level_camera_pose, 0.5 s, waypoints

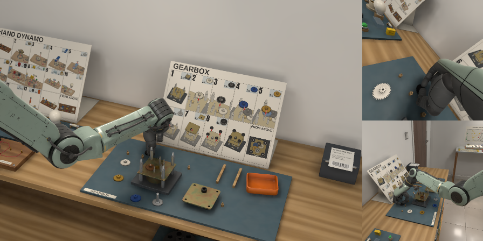R -62 1068 1502, 1 100 -1, -12 2 99, 0, tips 22 43 129, 24 68 131, 8 54 76, -13 52 68. Camera 1944, 2 53 85, 100 -4 0
R484767626501600499488502599000t500500500i500500500m500500500r500500500

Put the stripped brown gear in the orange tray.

R484767626501600499488502599004t500497500i499505500m500498509r500497510
